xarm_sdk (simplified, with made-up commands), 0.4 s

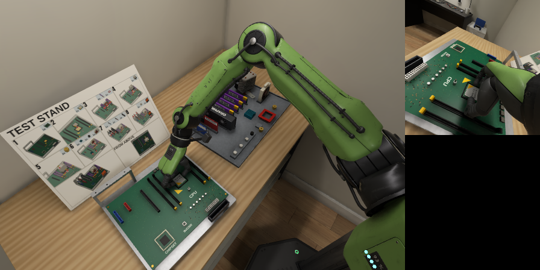R 452 -372 26, -14 15 -98, 83 56 -3, 20, tips 16 22 107, 17 70 108, 6 45 63, -10 43 56. Base. Camera 440 10 730, -11 -62 -78, -98 18 0
arm.set_servo_cartesian([452.2, -371.9, 25.9, -178.3, -11.5, 124.0])
arm.set_gripper_position(178)
arm.move_thumb(16.3, 22.4, 106.7)
arm.move_index(17.0, 70.5, 108.2)
arm.move_middle(6.2, 44.7, 63.3)
arm.move_ring(-10.2, 42.6, 56.4)
base.move(0.0, 0.0, 0.0)

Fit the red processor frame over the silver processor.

arm.set_servo_cartesian([453.3, -371.3, 44.6, -179.7, -15.2, 126.1])
arm.set_gripper_position(180)
arm.move_thumb(16.4, 22.2, 106.7)
arm.move_index(17.0, 70.9, 108.2)
arm.move_middle(6.2, 43.9, 73.0)
arm.move_ring(-10.2, 40.8, 65.2)
base.move(0.1, 0.0, 0.0)
